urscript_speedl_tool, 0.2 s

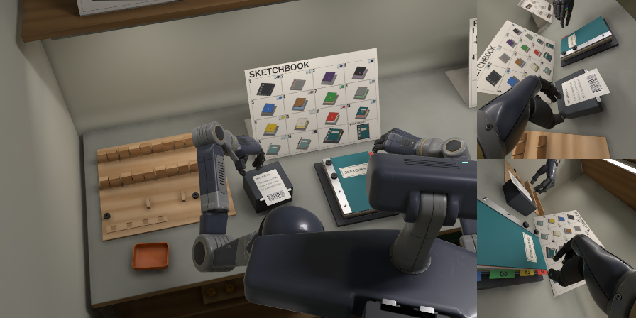R 376 1325 1096, -31 83 46, -86 -45 24, 9, tips 15 30 124, 15 64 126, 6 44 74, -10 40 66, -21 39 60. L -19 1299 1028, 1 100 0, -82 1 -57, 29, tips 15 -25 124, 24 -69 126, 6 -69 126, -10 -41 67, -21 -39 60. Base. Camera 1422, -3 77 63, 100 4 0

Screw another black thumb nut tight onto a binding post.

speedl(in_tool([0.000, 0.000, 0.000, 0.00, 0.00, 0.00]), a=5) # right
rq_move(231) # right
set_thumb([0.000, 0.000, 0.000]) # right
set_index([0.000, 0.000, 0.000]) # right
set_middle([0.000, 0.000, 0.000]) # right
set_ring([0.000, 0.000, 0.000]) # right
set_little([0.000, 0.000, 0.000]) # right
speedl(in_tool([-0.108, 0.175, 0.023, -0.02, -0.01, -0.65]), a=5) # left
rq_move(178) # left
set_thumb([0.000, 0.000, 0.000]) # left
set_index([0.000, 0.000, 0.000]) # left
set_middle([0.000, 0.000, 0.000]) # left
set_ring([0.000, 0.000, 0.000]) # left
set_little([0.000, 0.000, 0.000]) # left
set_base([0.000, 0.000, 0.00])
